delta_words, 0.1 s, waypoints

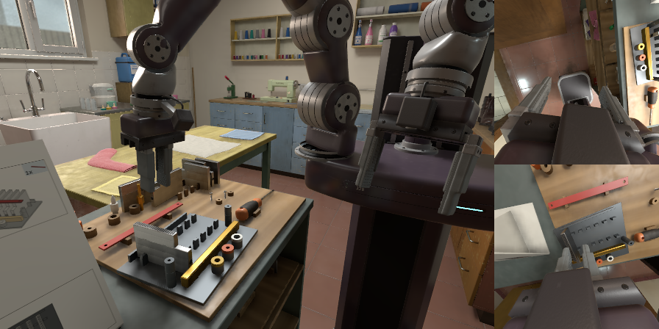R -165 192 460, -9 100 3, 57 2 82, 24. L 207 151 332, -22 96 -19, -64 0 77, 94. Base. Camera 365, 0 33 94, 100 -1 0

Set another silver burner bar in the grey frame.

R left 10 away 50 tipnear 1 cw 16 tipright 1 L right 0 tipaway 0 B501500500
